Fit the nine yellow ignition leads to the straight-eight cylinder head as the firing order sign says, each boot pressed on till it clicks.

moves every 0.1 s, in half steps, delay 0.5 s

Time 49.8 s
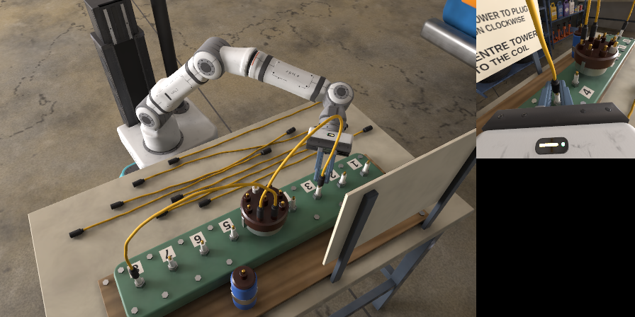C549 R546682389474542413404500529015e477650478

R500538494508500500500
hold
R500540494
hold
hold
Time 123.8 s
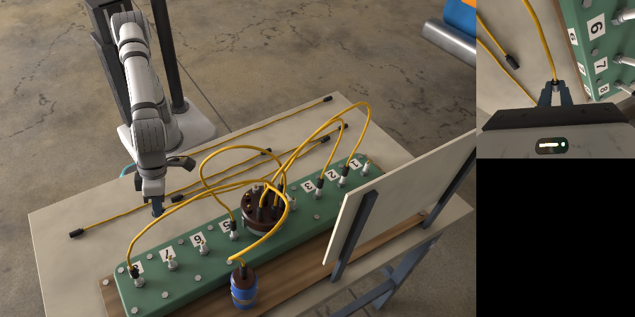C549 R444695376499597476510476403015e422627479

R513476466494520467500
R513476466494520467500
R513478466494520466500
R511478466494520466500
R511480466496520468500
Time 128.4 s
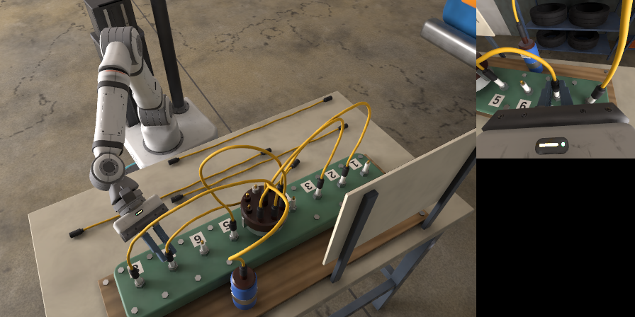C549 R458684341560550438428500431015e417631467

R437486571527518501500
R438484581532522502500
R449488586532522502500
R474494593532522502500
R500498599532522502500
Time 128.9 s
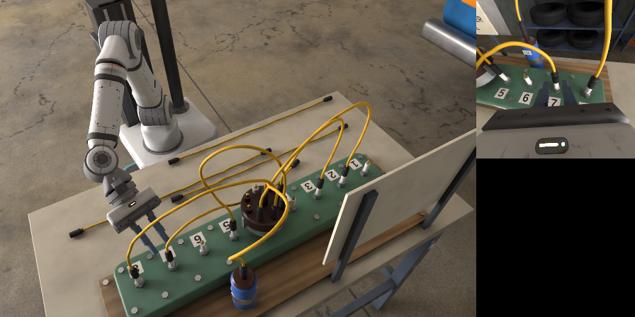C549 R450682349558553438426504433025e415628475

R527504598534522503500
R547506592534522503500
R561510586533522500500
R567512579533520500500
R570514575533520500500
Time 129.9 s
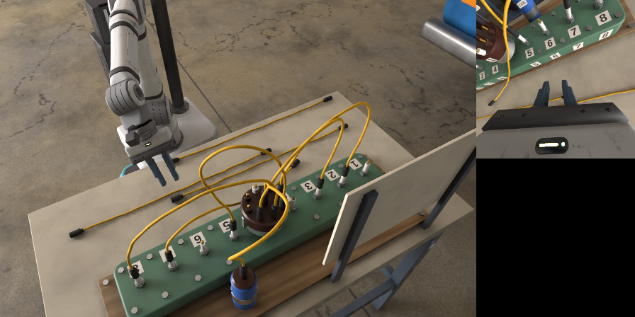C549 R456682395536585461407529478025e415623508

R591514550533522498500
R593514546533520498500
R595516539533520500500
R598516535533522500500
R600514529533522500500
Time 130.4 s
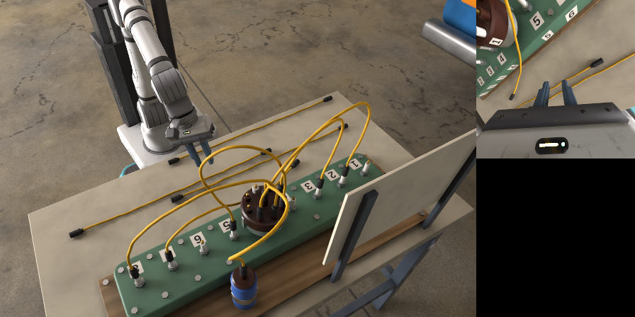C549 R478685412528594482405530507025e417623504

R598514527533522500500
R599516523533522498500
R599518523532522498500
R597522525531522500500
R593528524531522500500
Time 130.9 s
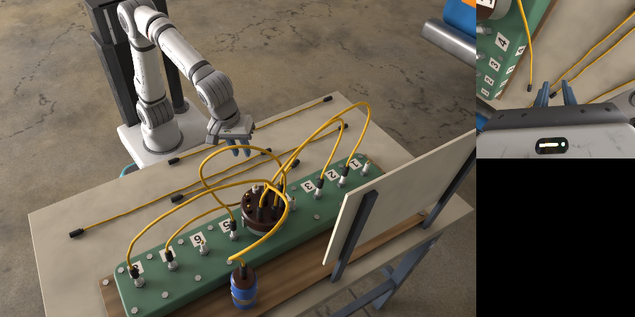C549 R503689422526596505409523533025e429625490

R578538520529520499500
R558546517525516500500
R536550513519512499500
R518546509511508499500
R505528505504504499500
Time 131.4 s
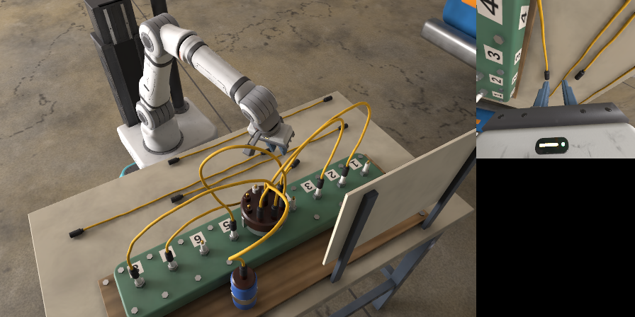C549 R529694428528592527418509556025e446632477

hold
hold
hold
R499512498
R499526498500500502500
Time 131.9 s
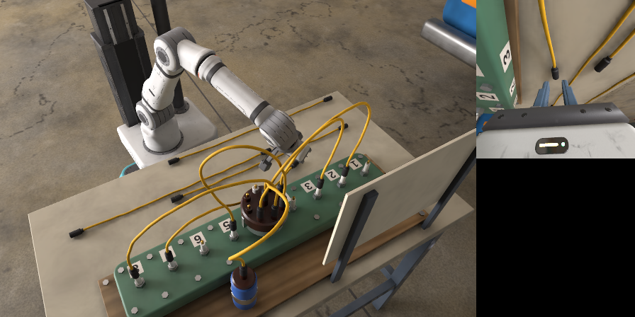C549 R538706432531587537424500565025e453637472

R500536498
R500536500
R500524500
hold
hold
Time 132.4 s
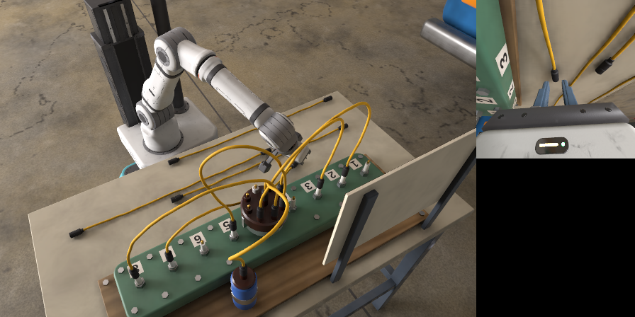C549 R538708431531587537424500565025e453637471

R500502500500500500475
hold
hold
hold
hold
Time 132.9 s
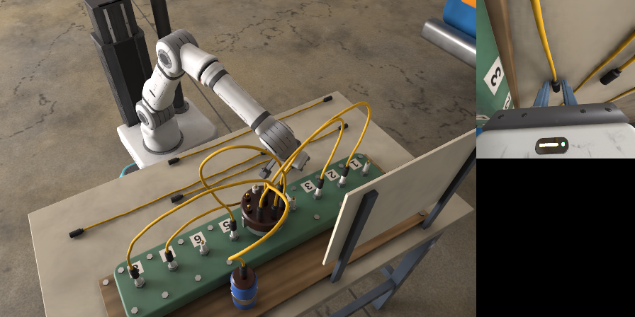C549 R538713431531587537424499565025e454638470

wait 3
R499478498494498500500
R498454493489494501500
R492436490481488501500
R487436484473484501500
R480436482468482502500
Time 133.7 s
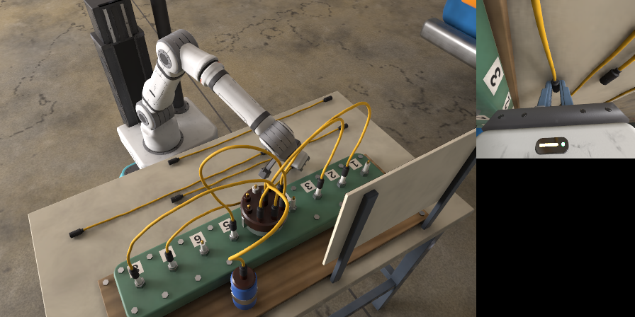C549 R538713431531587537424499564015e454638470

R474438479466482504500
R471440474466482504500
R470440474466480504500
R468442473468480504500
R468444473468482504500
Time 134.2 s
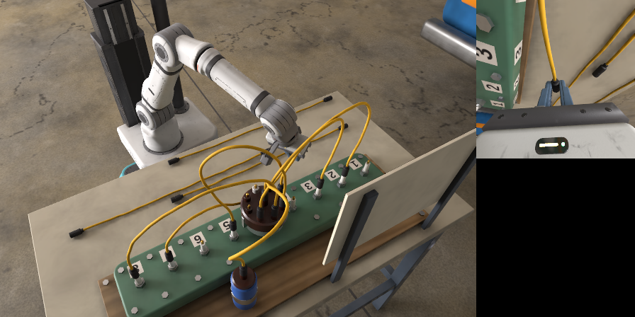C549 R535699428526594523417510555015e450634476

R466446471466482504500
R467448467466480504500
R466450463466480504500
R465454458468482502500
R466458454468482502500
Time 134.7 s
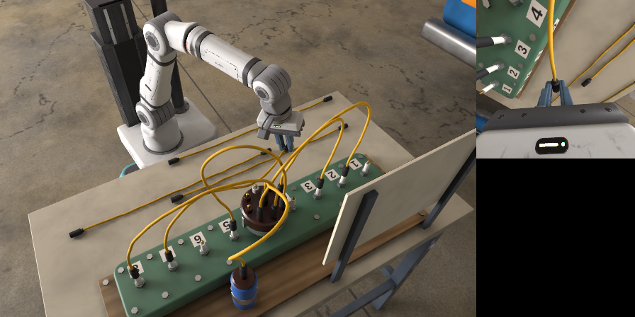C549 R527683421521598498408521535015e443630483

R467462450466482504500
R470466447466482504500
R471470445466482504500
R472478439466482504500
R473480437466480504500
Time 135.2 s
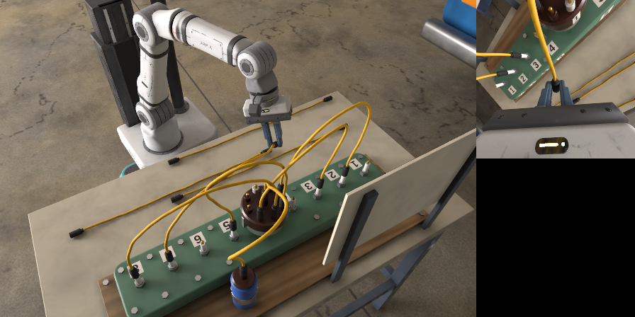C549 R518671411522594472404525510015e436627488

R475484438468480504500
R475488436468482502500
R475490436467482502500
R477492434466482504500
R479494437466482504500
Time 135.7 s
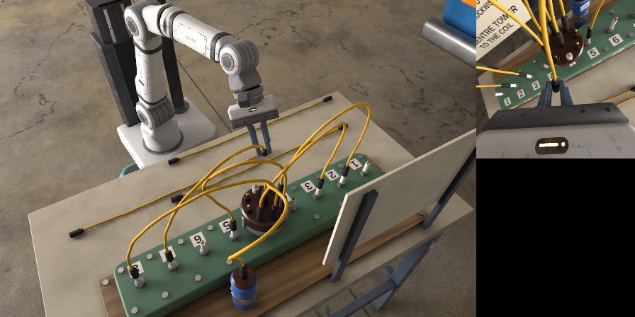C549 R510664395526582449403522486015e430625491

R479496437468482502500
R482500442471484501500
R488506450475486502500
R498518460481490501500
R504524470489494501500
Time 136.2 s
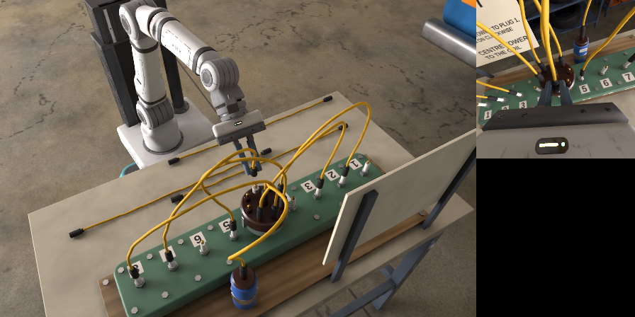C549 R504661378534565432407511464015e427625492

R504518483
hold
R500500502498500500500
hold
R500500500500500500500
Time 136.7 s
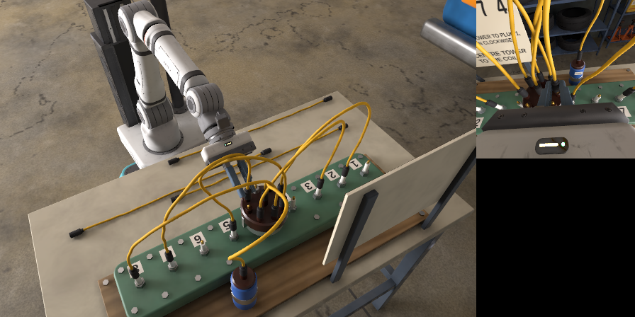C549 R502664366541551424412502453015e427625488

hold
hold
R500504502
R500510502
R500514500
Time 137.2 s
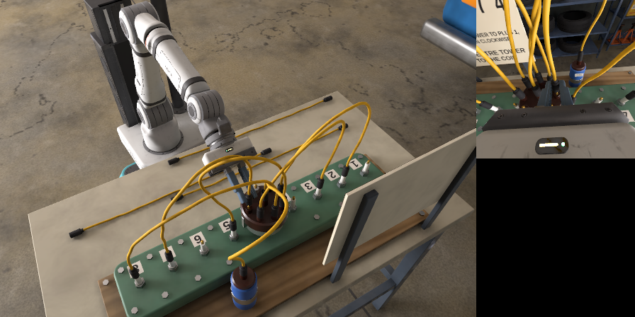C549 R502665365541550424412501453015e428626487

R500516500502500500500
R500520498504500501500
R500524498
R500530498505500503500
R501538496
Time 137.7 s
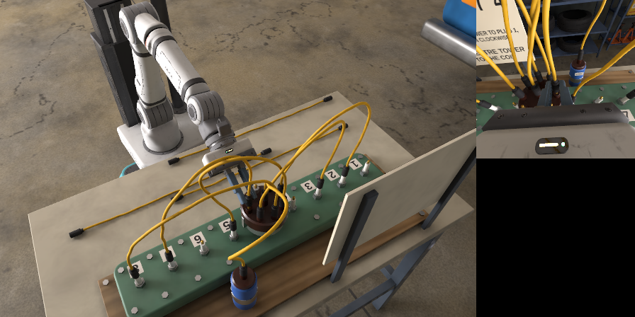C549 R502667365541550424412501453015e428626487

R501542496509500504500
R501548496
hold
hold
hold
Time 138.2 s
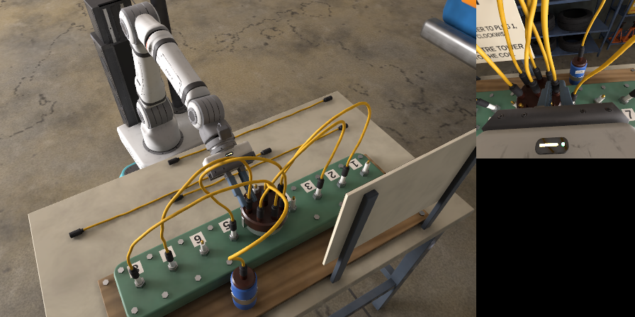C549 R502669365542550424412502453015e428626486

hold
R501526496507500506500
R500514498503500503500
R500504498501500502500
R500496500500500500500
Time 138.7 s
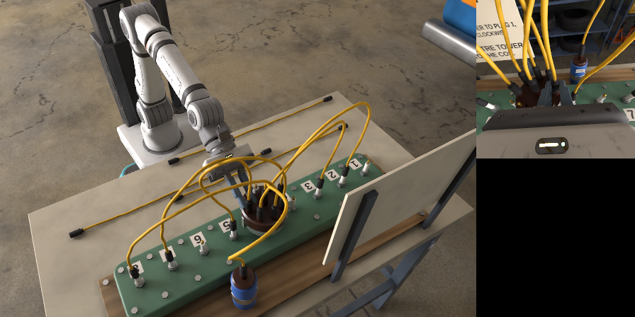C549 R502670365542550424412502452015e428626486

R500494500
hold
hold
R500496500500500500510
R500498502
R497498503
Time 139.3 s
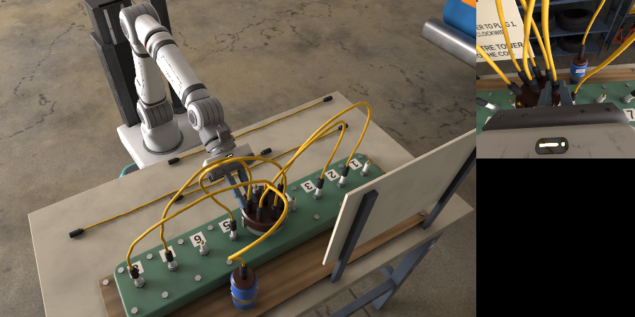C549 R502670365542550424412502452015e428626487

R496496507
R489490520501500502500
R481482532505498505500
R477480533511492515500
R479490528517486523500
R480496524520484526500
R477500525520482528500
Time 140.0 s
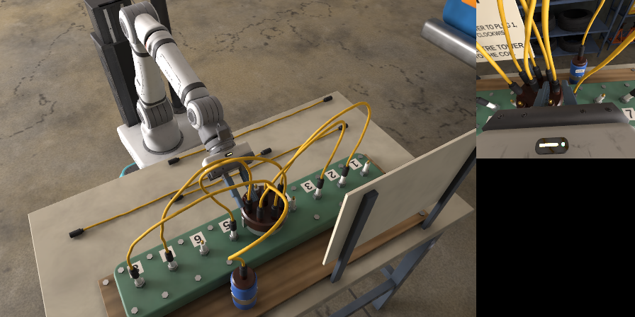C549 R501669366542550424412501452025e427625489

R476508521520482528500
R474510520520482528500
R473512518518482527500
R471514517518480527500
R471518517518478527500
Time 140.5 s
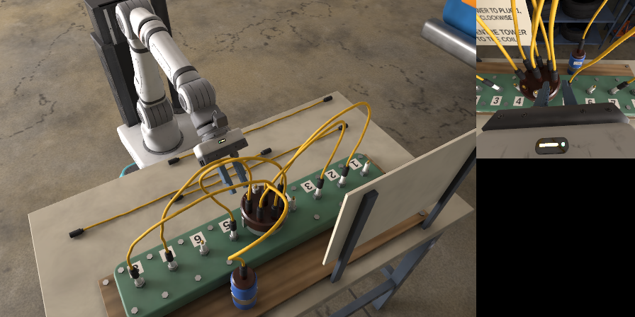C549 R495666374539566436418493443025e425624491

R470518519516478527500
R468520519516476527500
R466520518514476524500
R465522518514474524500
R464524522513472524500
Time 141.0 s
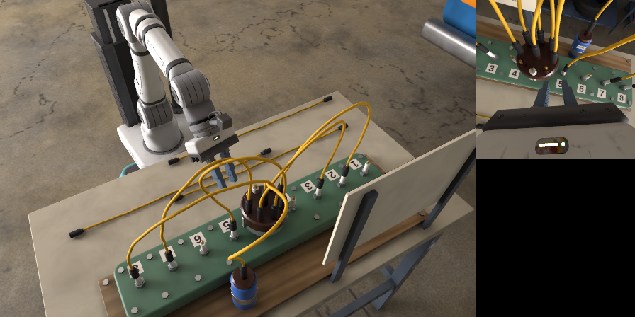C549 R488669379531584455433485427025e426625487

R462528521511472523500
R460528521509470521500
R458528520507470520500
R458532520505468520500
R457532522505468520500
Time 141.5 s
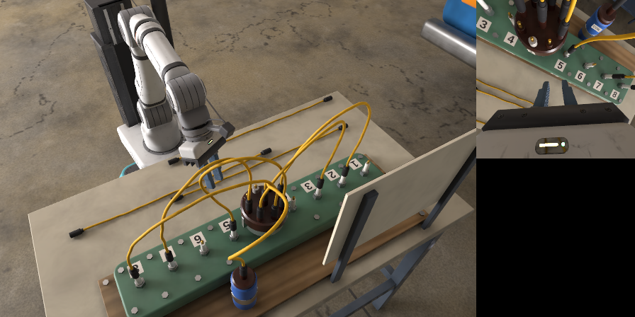C549 R480674385518594473456483412025e427626483

R457532522503468519500
R459532523501468521500
R460530521500470523500
R462532519502472525500
R463532517501472527500
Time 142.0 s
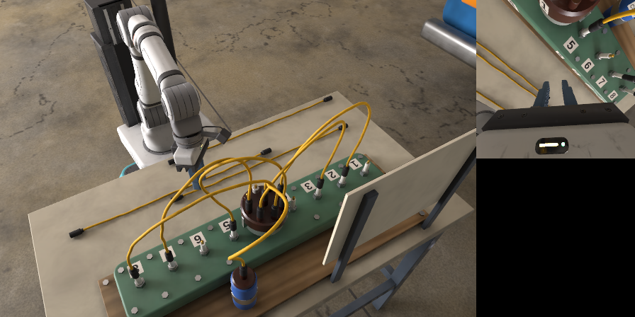C549 R469683390506598482486483402025e425626485

R467532516499474527500
R471532515501476529500
R474532514501476529500
R479532509501478529500
R484528506501482529500
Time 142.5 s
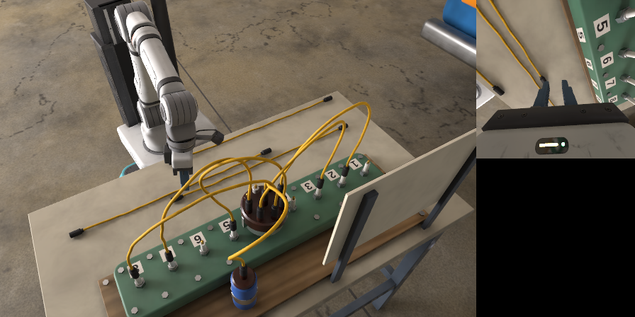C549 R458691396491598484517485402025e424625489

R491528504502484525500
R491530504501488519500
R491530504501494513500
R495520503500498506500
R500506502500498502500
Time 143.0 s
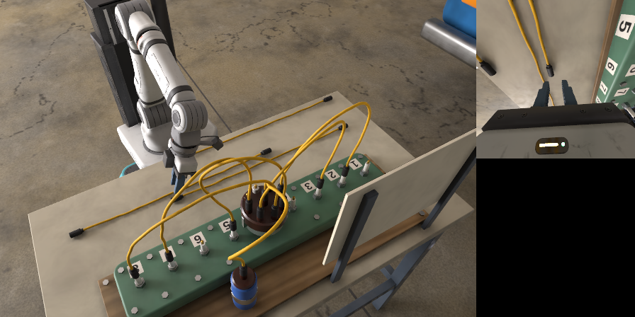C549 R451700399469593480540494409025e425625489

hold
hold
R498512500500502502500
R498526500498502501500
R500536498
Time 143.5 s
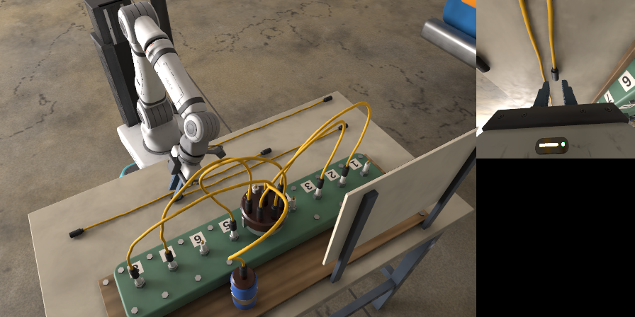C549 R449706400459588478548500412025e427625488

R500536500
R500524500
hold
hold
R500502500500500500475
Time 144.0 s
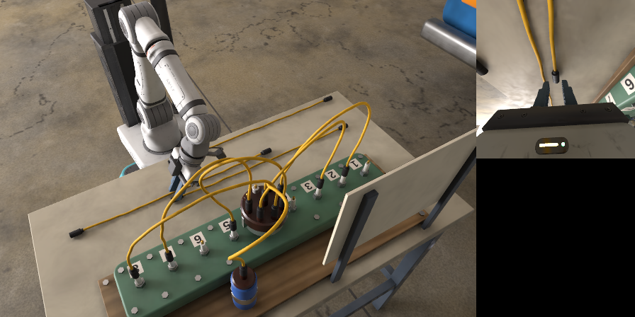C549 R449710400458588477547500412025e428626487

hold
hold
hold
hold
hold
hold
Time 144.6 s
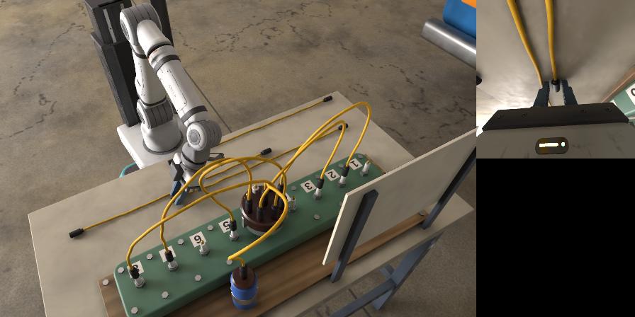C549 R449714400458588477547500412025e428626486

hold
R503480497499504496500
R505460495499506489500
R509448496497512479500
R516450494495518472500
R523452489496520468500
R528456487496520466500
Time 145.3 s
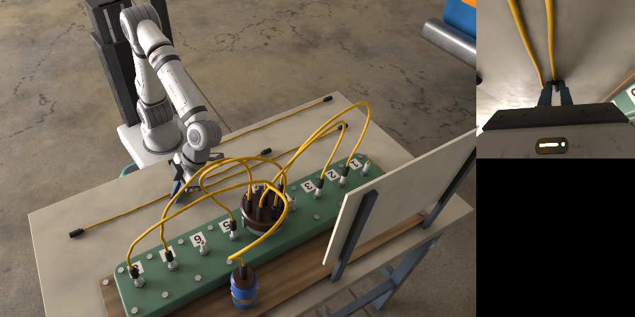C549 R449713400458588477547500412015e428626486

R531460485494520466500
R533462484494522467500
R535464484496522468500
R535464482496520466500
R537464483494520466500
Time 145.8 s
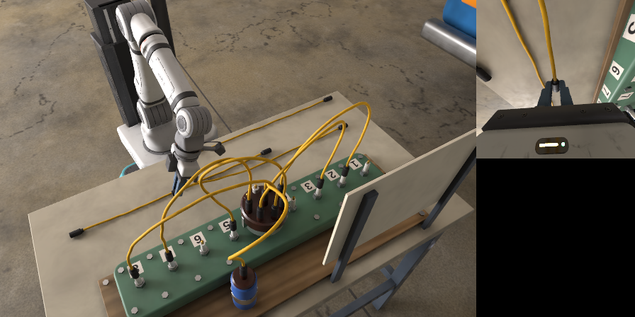C549 R453701398476595479533488406015e424625490

R537466483494520467500
R537468483494520467500
R537468483494520466500
R537466483494520466500
R538466481494520466500
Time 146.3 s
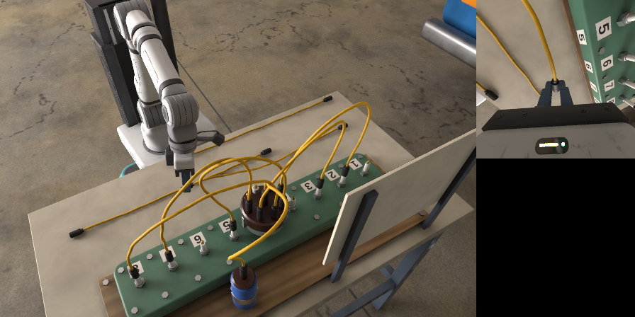C549 R462691393501597477509477403015e423624491

R538466481494520466500
R537468483496520466500
R539468483496520468500
R540468481494520467500
R540466481494522466500
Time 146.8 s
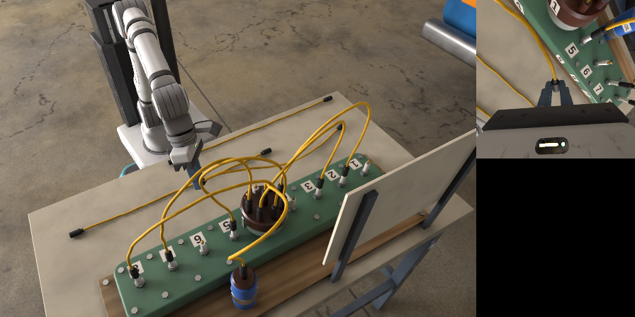C549 R473682389525592469482473405015e421624492

R538468481494522466500
R540468481494520466500
R540470481494520466500
R540470481496520468500
R538472481496520468500
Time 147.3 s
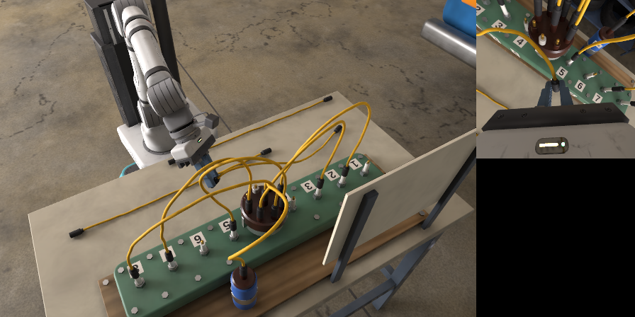C549 R483673384544579459457478412015e421624494

R536478480495518470500
R532486481494516474500
R529502483497512481500
R523516483497508487500
R513514489
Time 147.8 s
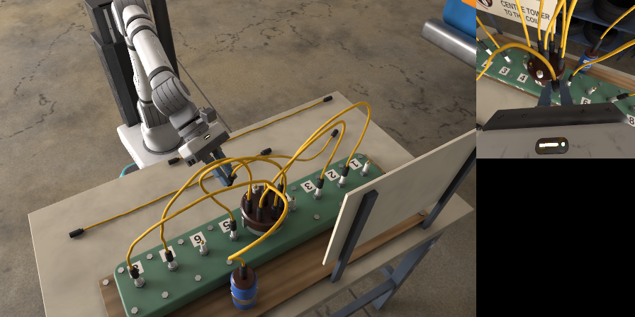C549 R494665378557562446436491423015e421624494

hold
R500500500
hold
hold
R500504502
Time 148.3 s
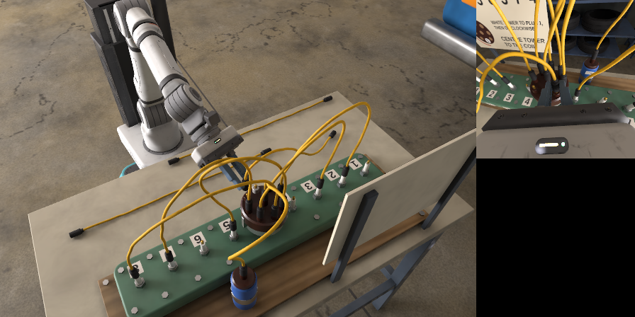C549 R501665373560549437427501432015e423624492

R500510500500498498500
R502514500
R500518500502500500500
R500520500501500502500
R500522498501500502500
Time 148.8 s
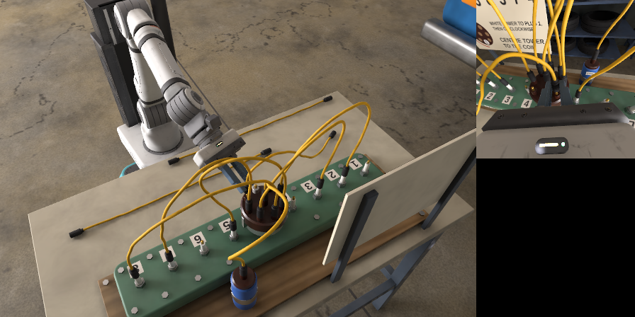C549 R501665373560549437427501432015e423624492

R502528499503500503500
R502534499507500506500
R503540497
R503542497
R503540497
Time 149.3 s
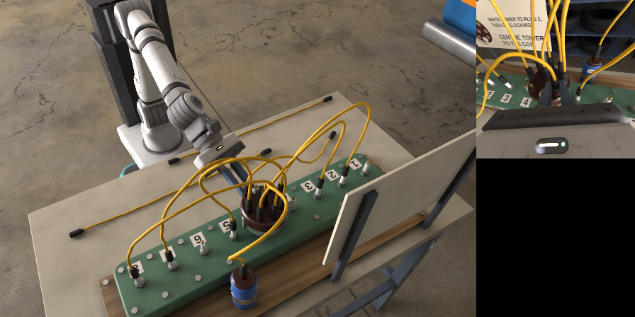C549 R501669373561549437428502431015e423624491

R503540497509498506500
hold
hold
R502528499507498506500
R502514499505500503500
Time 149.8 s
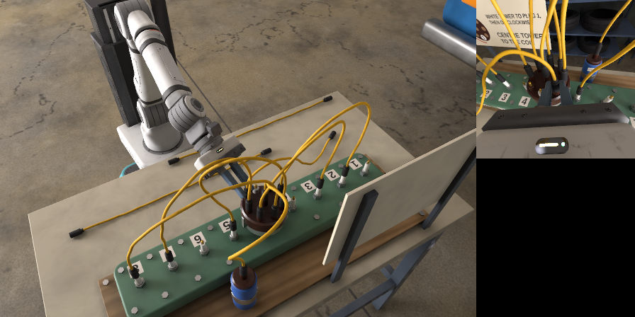C549 R501670373561548437427501431015e424624491

R500504500504500501500
R500496500500498500500
R500494500
hold
hold
R500498500500500498510
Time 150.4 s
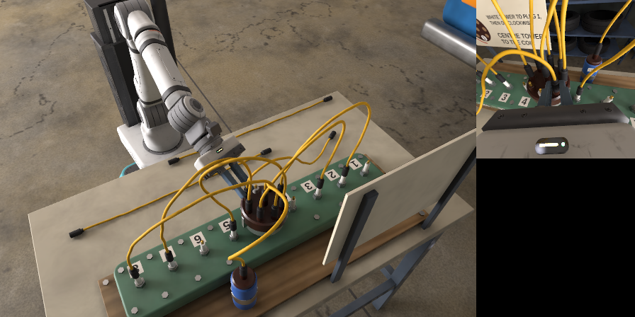C549 R501670373561548437427502431015e423625491

R500500500
R500500502
R494498507
R480496522502500500500
R463494538504502501500
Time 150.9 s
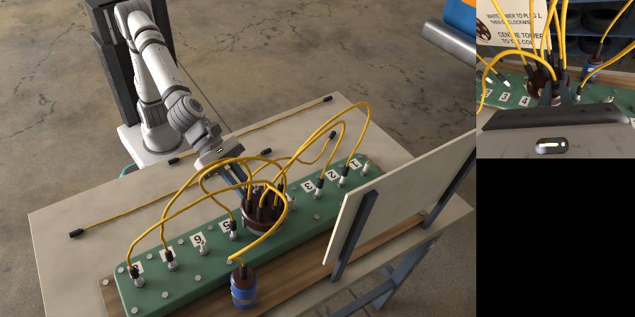C549 R501670373561549438428502431015e423625491

R449490553514508502500
R441486563526516503500
R439486571530520504500
R447490577532520504500
R473498584532520504500
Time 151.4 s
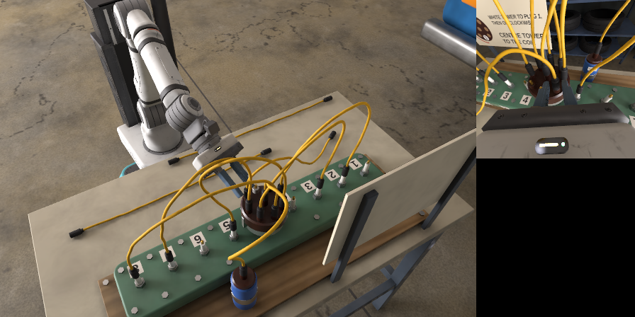C549 R498670376561549438428503431025e421624496

R503506587532520504500
R533514583534520504500
R554520572534520504500
R569524561532520504500
R574526556532520502500
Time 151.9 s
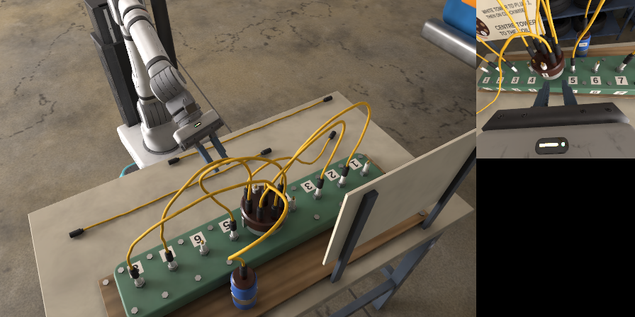C549 R484667395551564443418516444025e413623512

R577524553532520502500
R578524549532520502500
R580526549532520502500
R580526549532520502500
R578526549532520502500
